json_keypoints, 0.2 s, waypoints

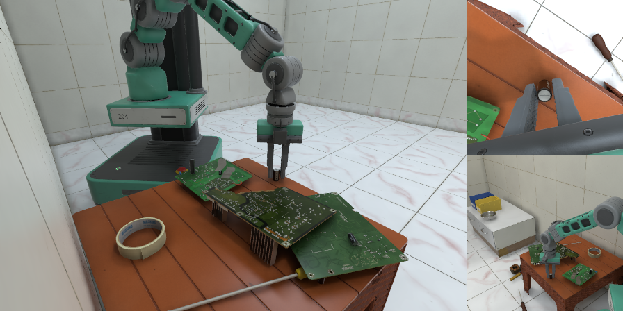R 367 471 370, 0 0 -100, 0 100 0, 22. Camera 962 421 686, -91 -10 -41, -10 99 -2
{"arm": {"points": [366.8, 470.9, 489.9, 366.9, 449.8, 369.9, 366.8, 491.8, 369.9]}}

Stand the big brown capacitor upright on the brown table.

{"arm": {"points": [366.7, 470.9, 489.9, 366.8, 460.7, 369.9, 366.8, 481.0, 369.9]}}
